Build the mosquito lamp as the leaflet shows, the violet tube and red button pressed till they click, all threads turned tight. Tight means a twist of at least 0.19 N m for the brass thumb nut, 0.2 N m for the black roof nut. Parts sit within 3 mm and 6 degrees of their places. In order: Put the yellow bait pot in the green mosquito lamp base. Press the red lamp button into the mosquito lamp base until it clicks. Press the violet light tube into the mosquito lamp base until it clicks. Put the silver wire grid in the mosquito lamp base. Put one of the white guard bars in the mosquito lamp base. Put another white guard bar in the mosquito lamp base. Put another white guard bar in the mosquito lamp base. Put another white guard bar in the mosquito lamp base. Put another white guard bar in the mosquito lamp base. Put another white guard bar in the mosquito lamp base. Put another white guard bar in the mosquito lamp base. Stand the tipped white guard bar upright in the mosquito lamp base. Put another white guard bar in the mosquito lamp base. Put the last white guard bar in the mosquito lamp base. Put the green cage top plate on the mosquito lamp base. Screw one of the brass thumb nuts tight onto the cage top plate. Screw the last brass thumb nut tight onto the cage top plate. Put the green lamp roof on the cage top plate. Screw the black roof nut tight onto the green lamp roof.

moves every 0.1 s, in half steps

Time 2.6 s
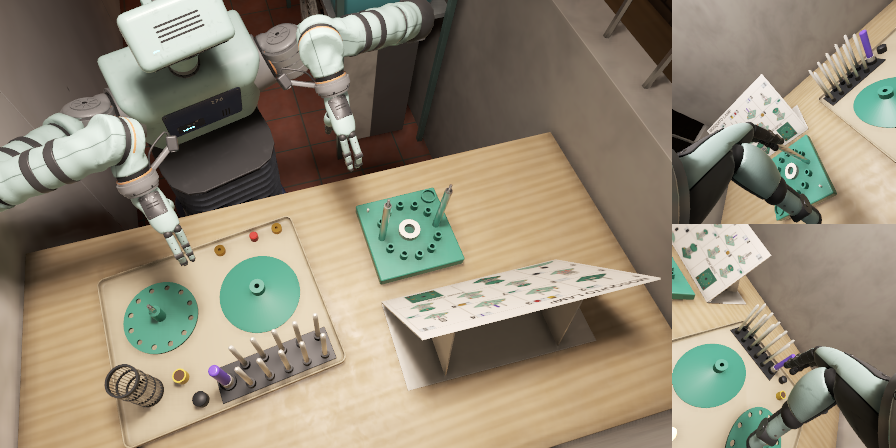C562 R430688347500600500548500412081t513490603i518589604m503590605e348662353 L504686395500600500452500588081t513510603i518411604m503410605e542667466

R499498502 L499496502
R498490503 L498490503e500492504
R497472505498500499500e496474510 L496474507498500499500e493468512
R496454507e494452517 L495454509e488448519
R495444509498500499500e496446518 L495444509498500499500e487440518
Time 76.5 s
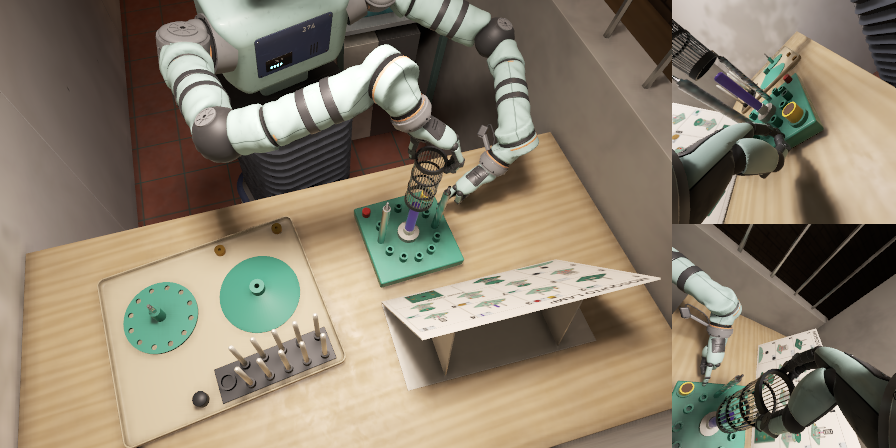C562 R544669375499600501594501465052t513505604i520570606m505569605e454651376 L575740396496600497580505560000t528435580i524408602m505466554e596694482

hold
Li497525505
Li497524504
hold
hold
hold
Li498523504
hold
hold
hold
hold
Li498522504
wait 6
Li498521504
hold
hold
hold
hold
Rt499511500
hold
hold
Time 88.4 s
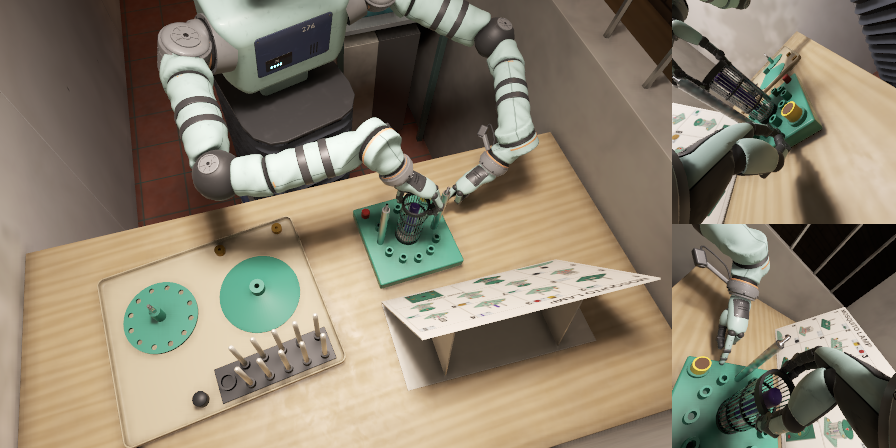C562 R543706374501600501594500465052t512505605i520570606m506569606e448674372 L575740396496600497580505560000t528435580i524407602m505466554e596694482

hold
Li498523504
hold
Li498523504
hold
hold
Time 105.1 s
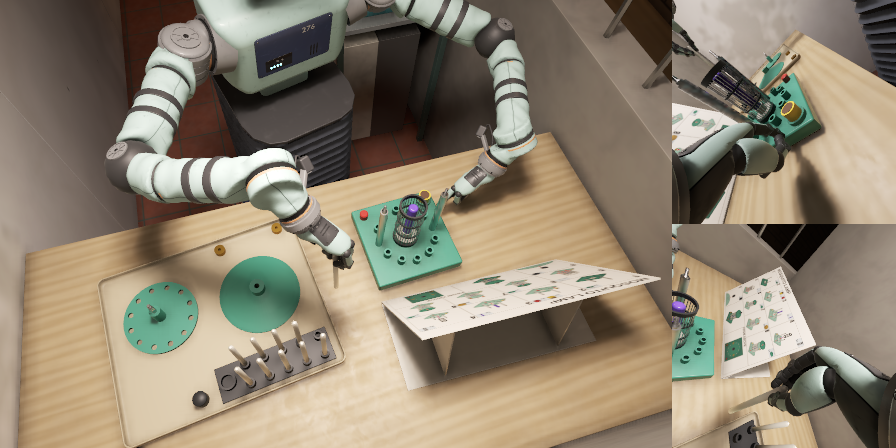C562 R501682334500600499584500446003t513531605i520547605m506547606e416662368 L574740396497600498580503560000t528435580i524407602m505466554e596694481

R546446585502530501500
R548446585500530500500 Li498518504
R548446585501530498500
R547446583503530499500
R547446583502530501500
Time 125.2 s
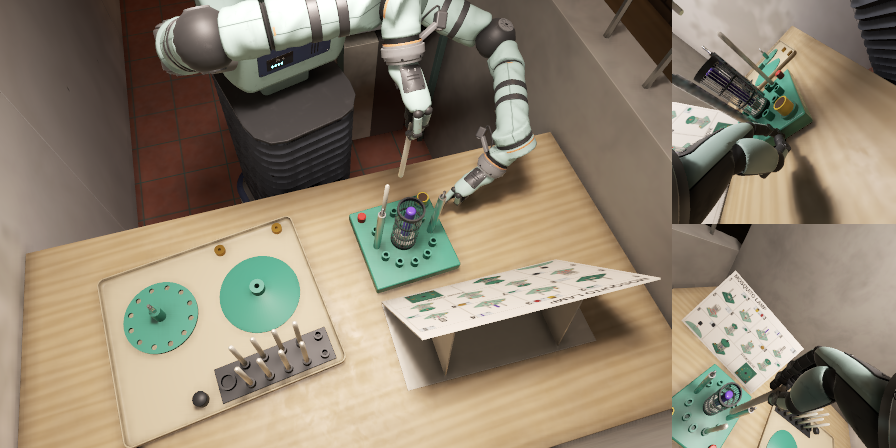C562 R535655384499600500524500403003t513532605i521546606m506549605e455618395 L575742397500600500580500560000t528435580i524408602m505466554e596693481

R520574545501514498500
R508592524500508500500
R500598511
R499594504
R497580501
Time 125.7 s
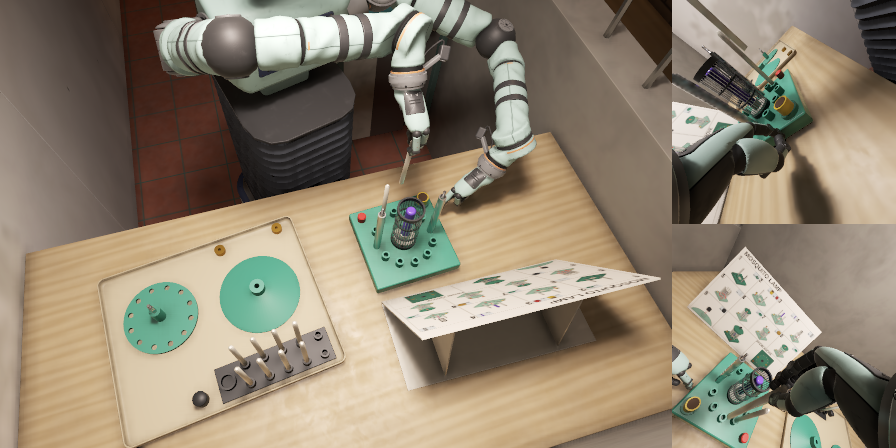C562 R538680391499600500517500401003t512532604i521545606m506549605e462624395 L575742396500600500580500560000t528435580i524408602m505466554e596693481

R495564502
R495546502
R497530501
R497514501
hold
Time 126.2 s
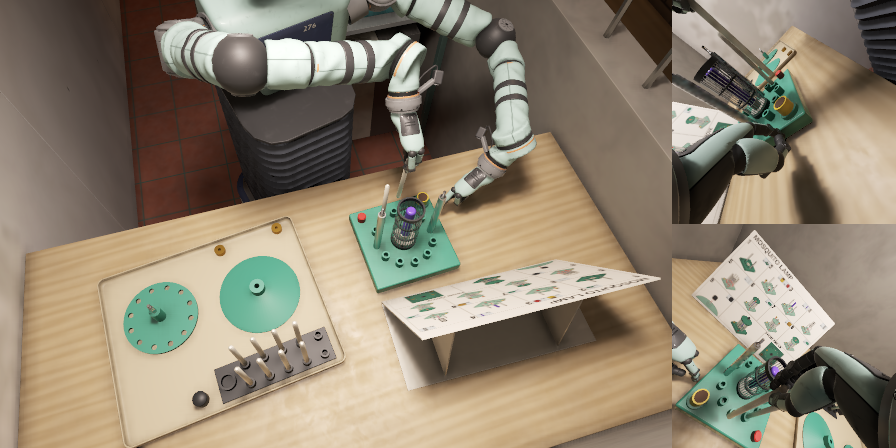C562 R538692391499600500517500401003t512532604i520545606m506549605e465629393 L575742397500600500580500560000t528435580i524408602m505466554e596693481

hold
hold
hold
R496496499
R492496497t501504500m499497499
hold
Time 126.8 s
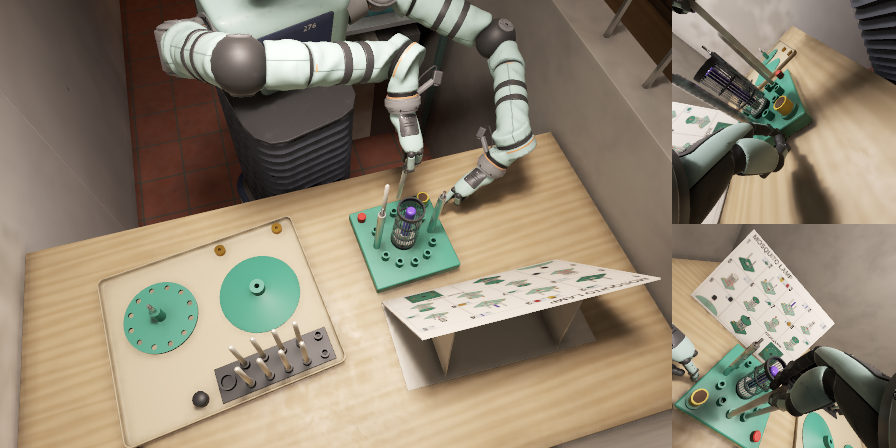C562 R537692390500600500517500401003t513531605i520545606m505548605e464629392 L575742397500600500580500560000t528435580i524408602m505466554e596693481

hold
hold
R489516477
R482532455501500498500
R484530467
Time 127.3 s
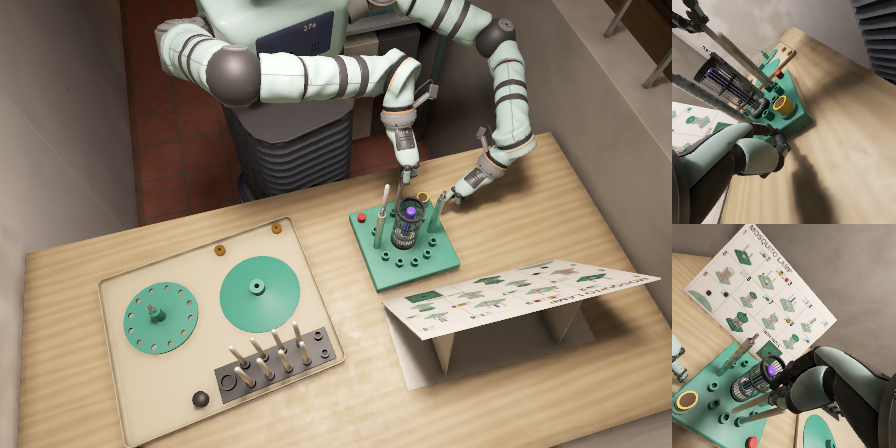C562 R536697384500600500517500401003t513532605i520545606m505548605e462632389 L575742397500600500580500560000t528435580i524408602m505466554e596693481

R493520489
R497514501
R495510507498500499500
R485504512495500492500t499504499
R475500516489498483500
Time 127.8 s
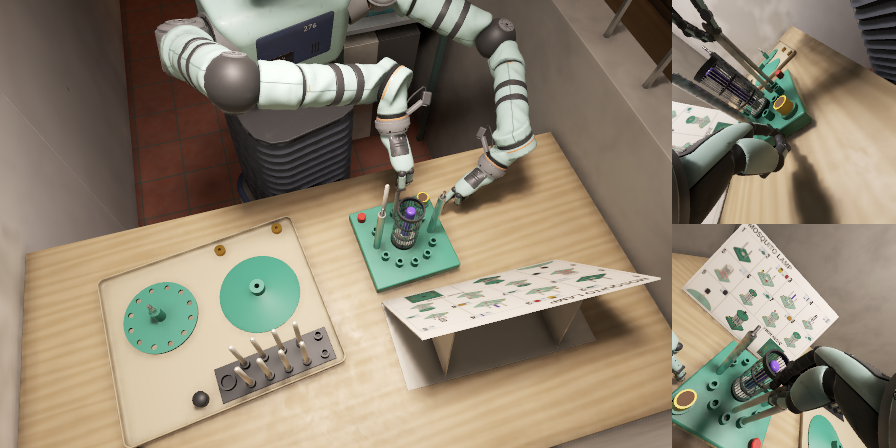C562 R534701385505600497517496402003t513532605i520545606m505548605e461633387 L575742397500600500580500560000t528435580i524408602m505466554e596693481

R475498516488488485500e478502486
R483498513491472490500
R491500512490438498500
R498500512489408507500
R498500512488394509500
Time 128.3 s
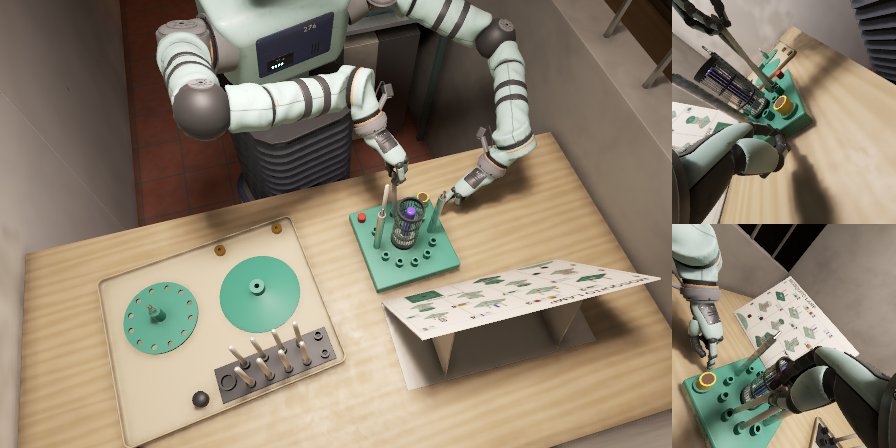C562 R532701389511599492566487426003t512532605i520545606m505548605e449639378 L575742397500600500580500560000t528435580i524408602m505466554e596693481

R494498511488388509500
R490498509488388509500e427548467
R493498508488396509500e451528482
R520496509491434520500
R546496513493482531500
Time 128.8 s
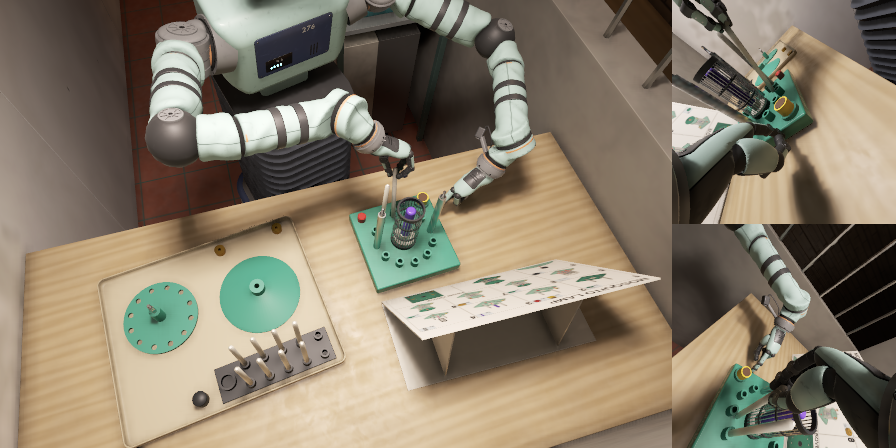C562 R533701391503599489600497498002t512532605i520545606m505548605e438647372 L575742396500600500580500560000t528435580i524408602m505466554e596693481

R537498516494540521500
R509498512494588498500
R494496506493608483500
R490496503493612478500
R493496502493614478500e581442587
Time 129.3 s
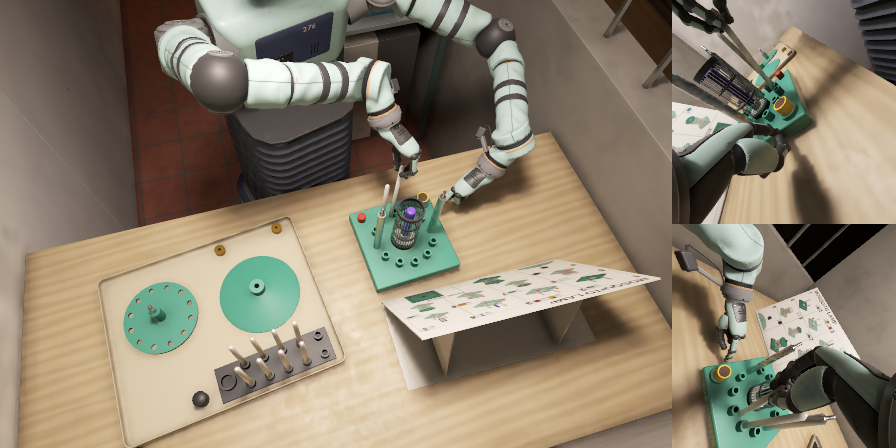C562 R536702393497599488564493424003t512532605i520545606m505548605e457631386 L575742397500600500580500560000t528435580i524408602m505466554e596693481

R496496501494610481500
R495494490502580488500
R494494481512546491500
R492496476517520495500
R492498474516506497500
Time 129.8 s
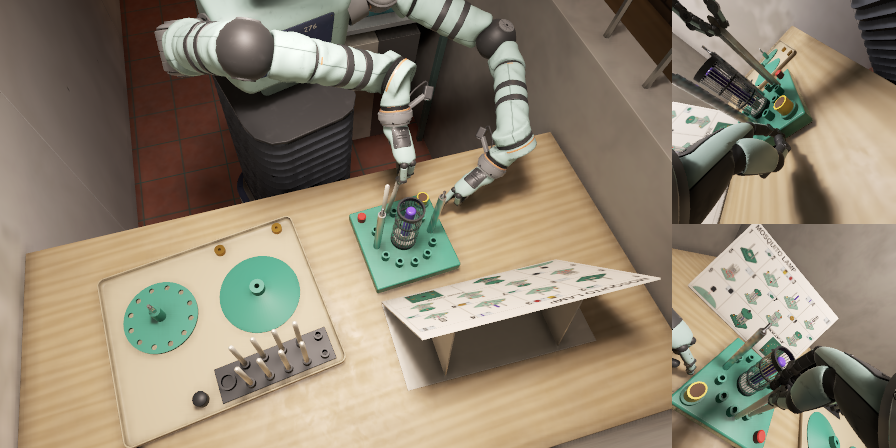C562 R535702389500600497517497401002t512532605i520545606m505548605e466626397 L575742396500600500580500560000t528435580i524408602m505466554e596694481

R495498483511502500500
hold
hold
hold
R496474501
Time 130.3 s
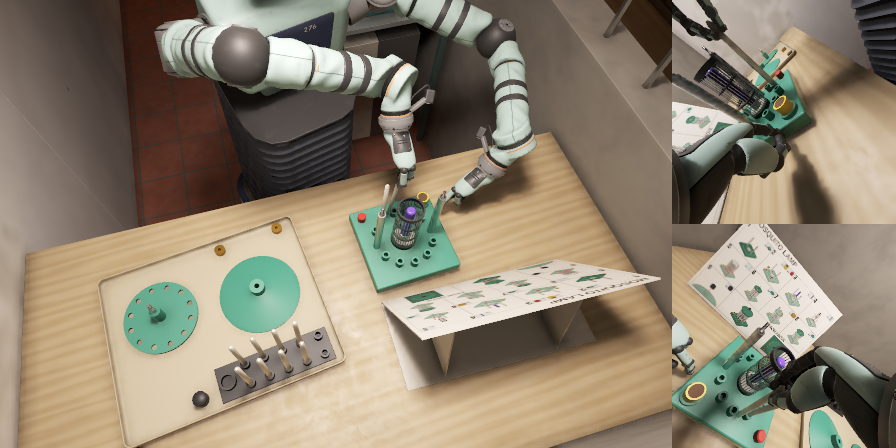C562 R535701388499600500516500401002t512532605i520545606m505548605e465627395 L575742397500600500580500560000t528435580i524408602m505466554e596694481

R494452500499500497500
R492452504
R492468505
R494482504
hold
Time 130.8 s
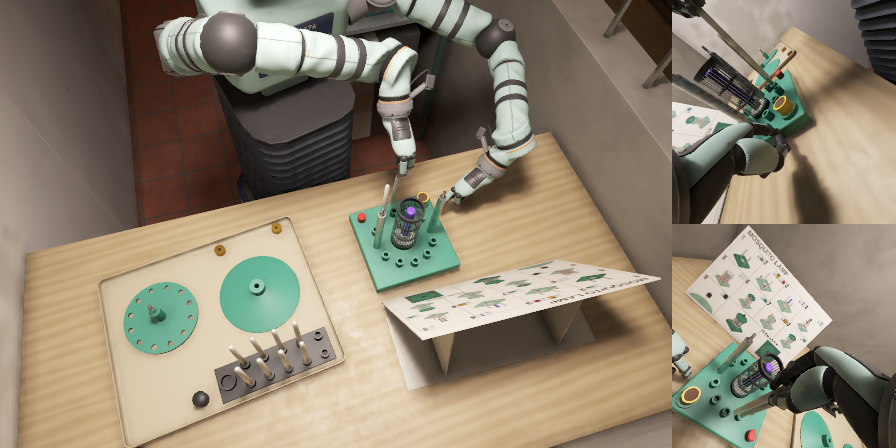C562 R534693389501600500516500401002t512532605i520545606m505548605e461622396 L575742397500600500580500560000t528435580i524408602m505466554e596694481

hold
hold
R508512496502500501500
R515526495
R510528495
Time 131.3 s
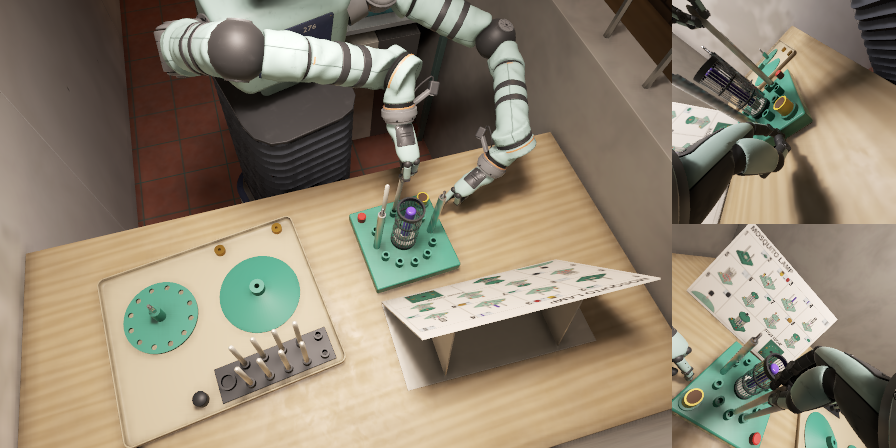C562 R537697388500600501516501401002t512532605i520545606m505548605e464625396 L575742397500600500580500560000t528435580i524408602m505466554e596694481

R503520499
R497514501
R494508504499500497500
R483504511493500491500
R473502516489496483500
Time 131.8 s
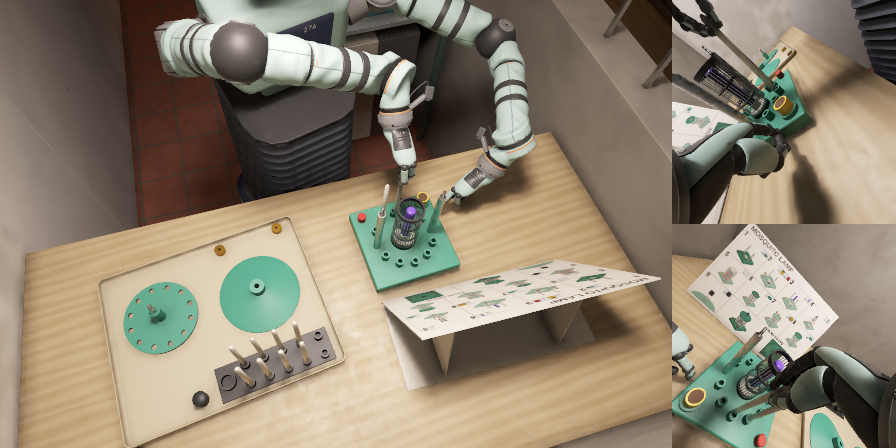C562 R535700389505600497517496401002t512532605i520545605m505548605e464626395 L575742397500600500580500560000t528435580i524408602m505466554e596694481

R476502515488486485500
R479502511490472492500
R485502507492440499500
R488502504490408505500
R489502502489392507500
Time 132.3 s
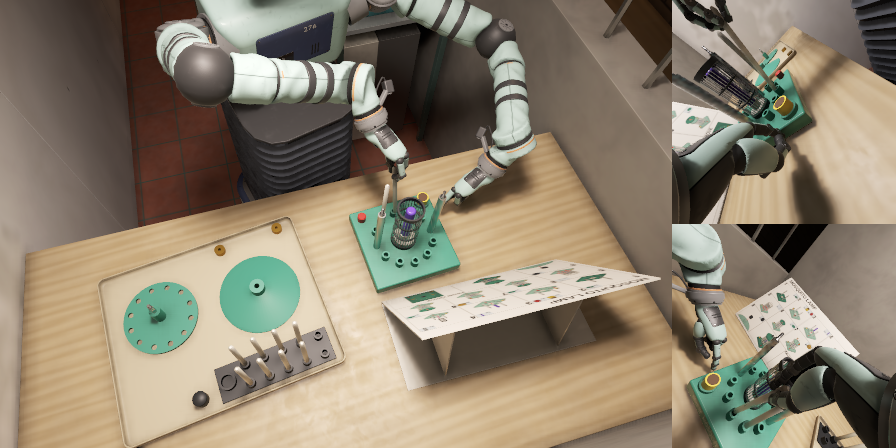C562 R532701391511599493565487425002t512532605i520545605m505548605e452628386 L575742397500600500580500560000t528435580i524408602m505466554e596694481

R489502500488388509500
R492500497489396507500e430544458
R494500498489404507500
R512498502491428514500
R539496510490468528500
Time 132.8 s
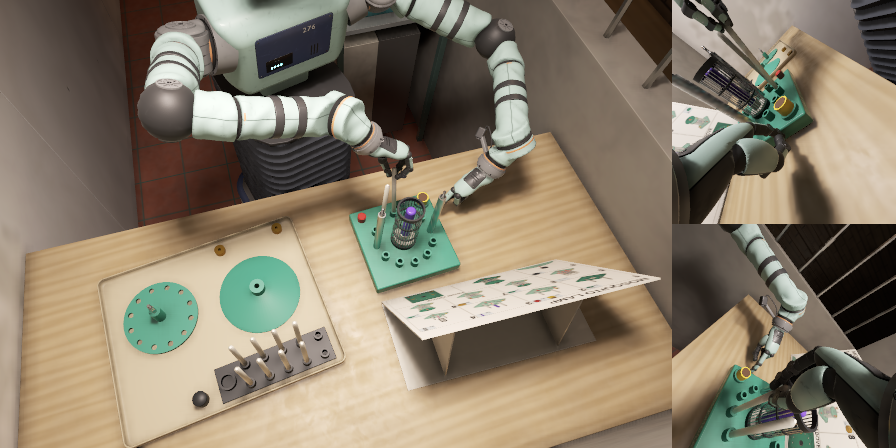C562 R533702391505599491600495498002t512532605i520545606m505548605e438636376 L575742396500600500580500560000t528435580i524408602m505466554e596694481

R541494515492516527500
R521496514494564506500
R499496508493594489500e559434572
R490496505494608481500
R490496503495612479500
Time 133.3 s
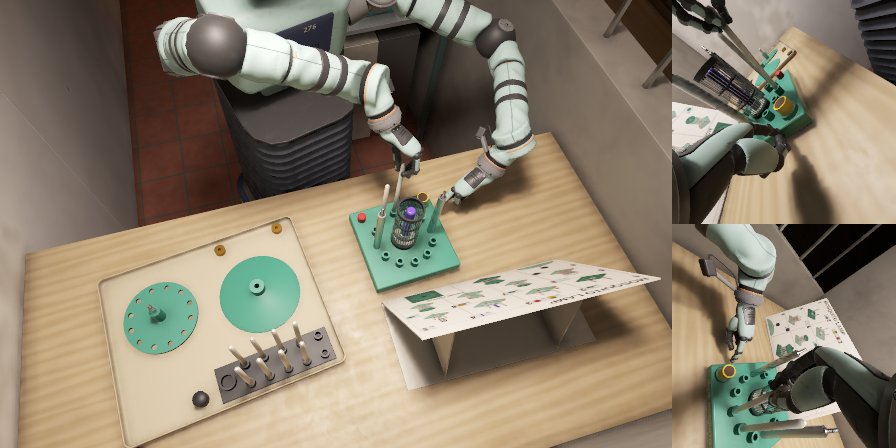C562 R536702393496599488573495432002t512532605i520545606m505548605e457621394 L575742397500600500580500560000t528435580i524408602m505466554e596694481

R496496501495614479500
R497496497497600484500
R496496488506566489500
R493496478513534494500
R491498473516512497500
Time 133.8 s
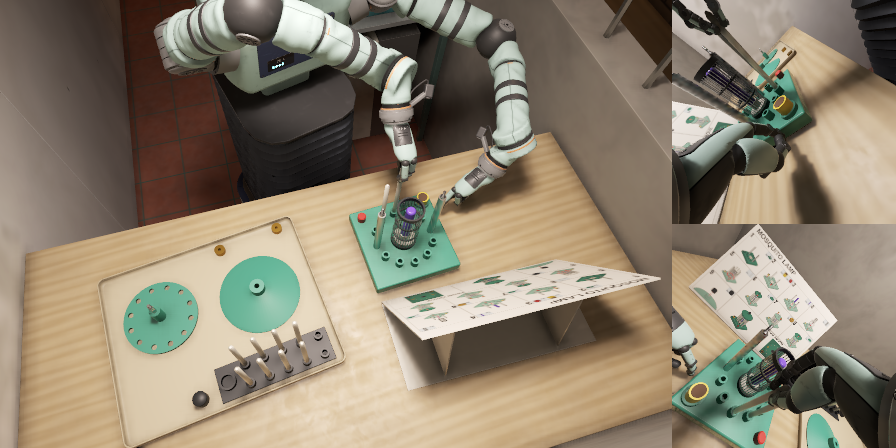C562 R536702390500600495517495402002t512532605i520545606m505548605e469618408 L575742397500600500580500560000t528435580i524408602m505466554e596694481

R493498478515502499500
R497498490
hold
R499496504
hold
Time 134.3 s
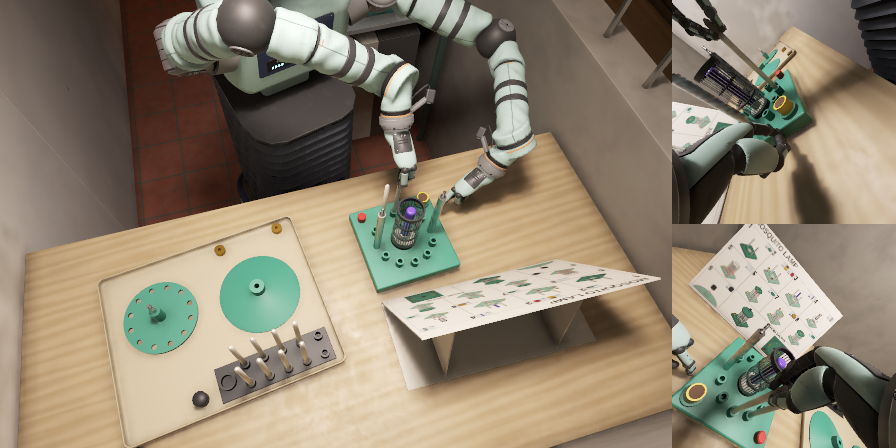C562 R536702388500600500517500401002t512532605i520545606m505548605e467619404 L575742397500600500580500560000t528435580i524408602m505466554e596694481

R496498499t501507497i499498499
R496504499t501511495i499496498m500496498
R496506501
Ri499495499m500495498
Rt501510497
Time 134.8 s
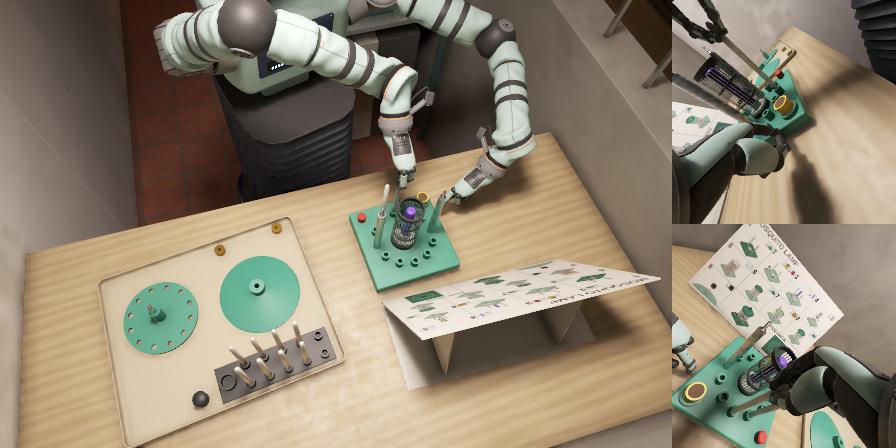C562 R535703388500600500517500401000t513533604i521544605m505548605e467620404 L575742397500600500580500560000t528435580i524408602m505466554e596694481

Rm500494498
R497496501
R497498501
R497502501
R497506501
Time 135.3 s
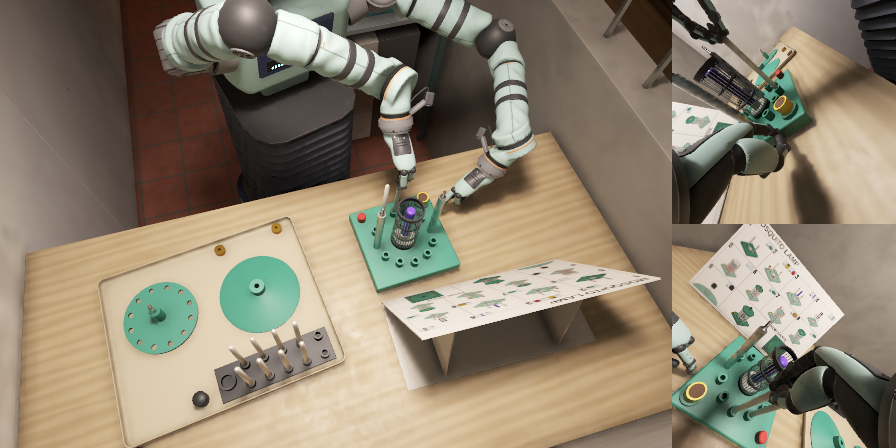C562 R536704388500600500517500401000t513533604i521544606m505548605e468620404 L575742397500600500580500560000t528435580i524408602m505466554e596694481

R497506501
hold
R496500501
R496498501
hold
hold
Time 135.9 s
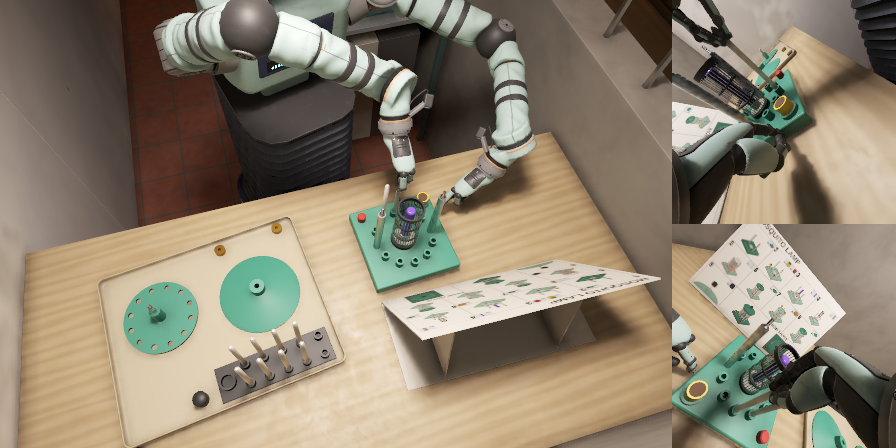C562 R535705388500600500517500401000t513533604i521544606m505548605e468621404 L575742397500600500580500560000t528435580i524408602m505466554e596694481

L497480501
L497464503
L497462503
L499468504
L499480502
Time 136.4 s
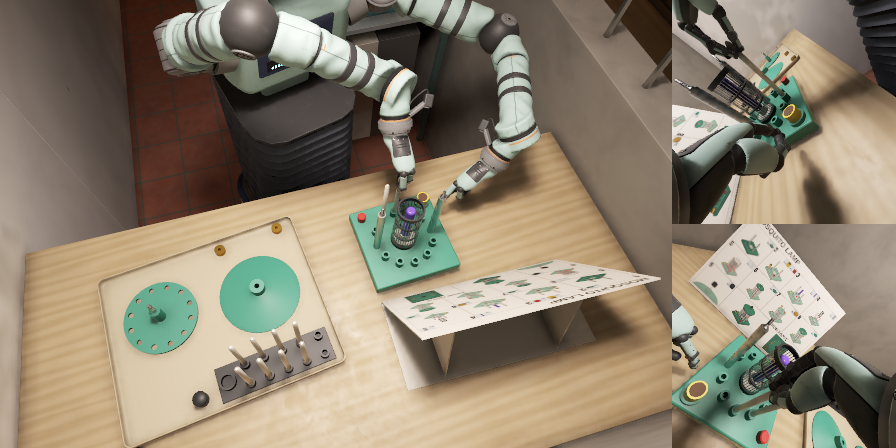C562 R535705388500600500517500401000t513533604i521544606m505548605e468620404 L575735397500600500580500560000t528435580i524408602m505466554e597690482

hold
hold
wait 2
L496496501
L494496498
hold
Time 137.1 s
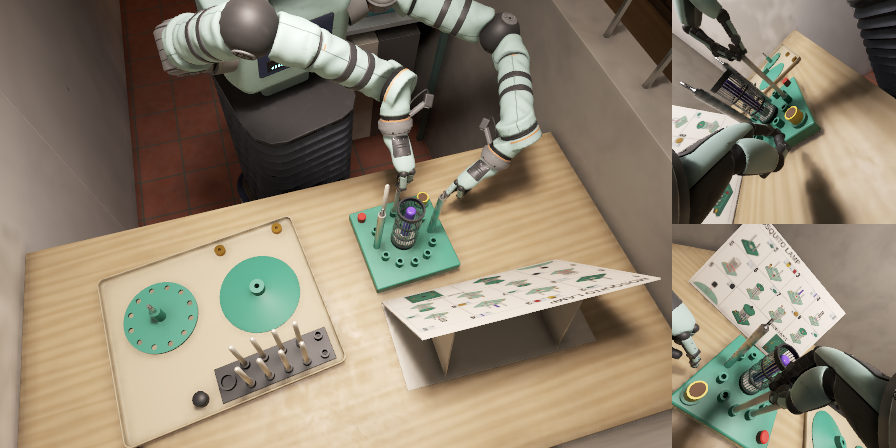C562 R536705388500600500517500401000t513533604i521544606m505548605e468621404 L575734397500600500580500560000t528435580i524408602m505466554e597690481

hold
hold
Rt500509497m500493497 L491486497500494500500
L483482489500490500500
L476502483
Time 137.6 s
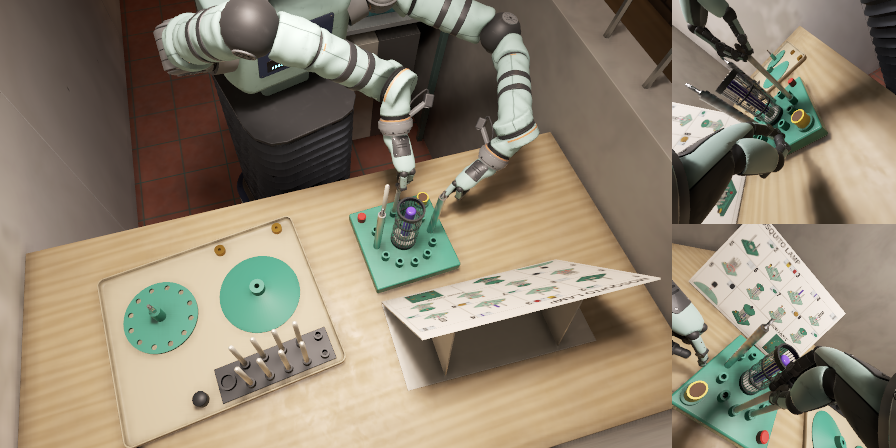C562 R536705388500600500517500401000t513533604i521544606m505548605e468620404 L573733395500600500577500563000t528435580i524408602m505466554e597689481

L475524482
L483526489
L492518497
L499514502
L501512504
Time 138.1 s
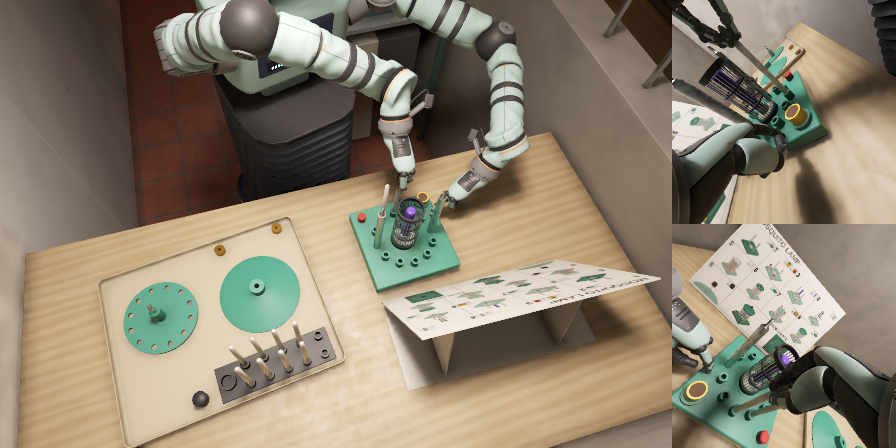C562 R536705388500600500517500401000t513533605i521543606m506548605e468621404 L570739393500600500577500563000t528435580i524407602m505466554e595693478

L499508504
L499510504
R498498499 L501510503
L501510503i500504502
L499510502503500497500
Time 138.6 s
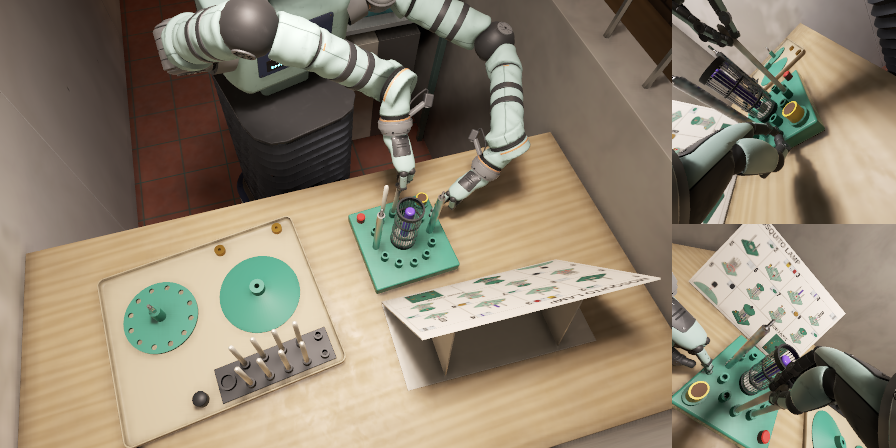C562 R535705388500600500517500401000t513533605i521543606m506548605e468621404 L571740393498600499577502564000t528435580i525402600m505466554e595694479

hold
hold
Li499507503
Li499508503
Li499509504
Li499510504
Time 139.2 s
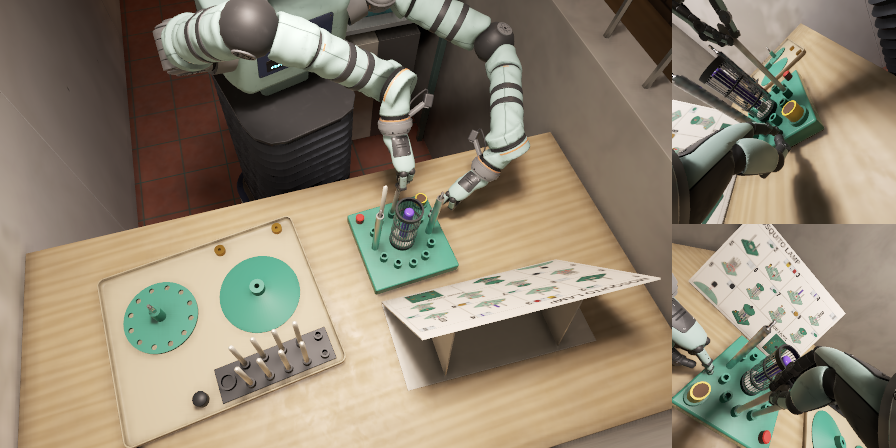C562 R535705388500600500517500401000t513533605i521543606m506548605e468621404 L571740393498600499577502564000t528435580i525401599m505466554e595694479

hold
Li498512504
hold
Li498516505
Li498517506
Rt500507498i499498499m500495498 Li498517506
R500498500501502498500t500502499i500499499m500498499 Li498518506
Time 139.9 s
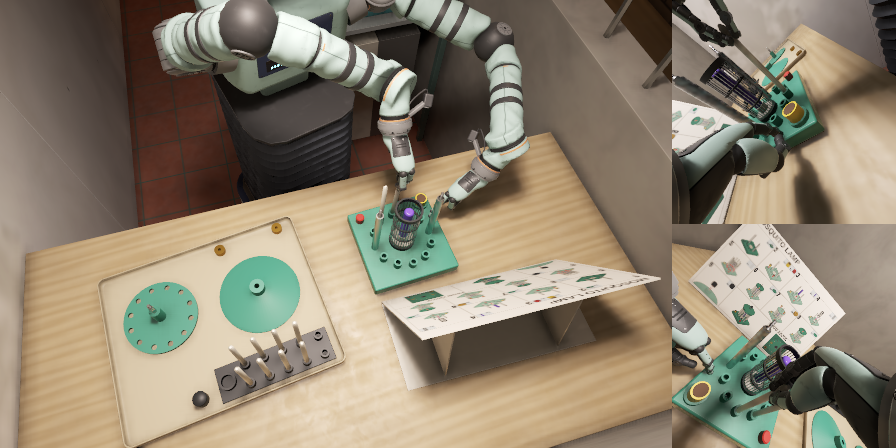C562 R535705388500600500517500401001t512533605i520543605m506548605e468621404 L570740393498600499577503564000t528435580i524403600m505466554e595694479

Rt500499500i500501500m500501500 Li499516505
R497498501500504500500t500499500i500502500 Li499517505
R497496501t500498500i500502500m500502500 Li499518505
R500496500500504500500t500498500i500503500m500503500 Li498518505
Rt500495500i500508500m500506500 Li498518505
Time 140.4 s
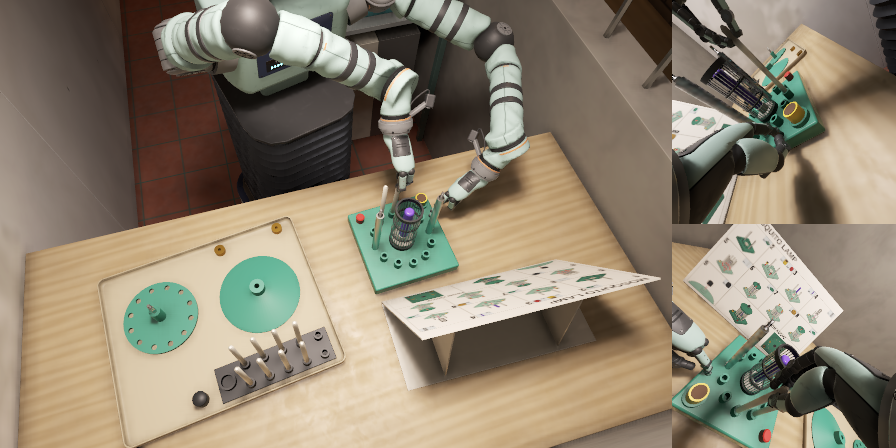C562 R535704388500600500513500401007t512530605i521547605m506551606e469621404 L570740393497600499577503564000t528435580i524405600m505466554e595694479

Rt500491500i499512500m500509500 Li498519505
Ri499509500m500505500
Li498519505
R497498501500498500500 Li498520505
R497494501500496500500
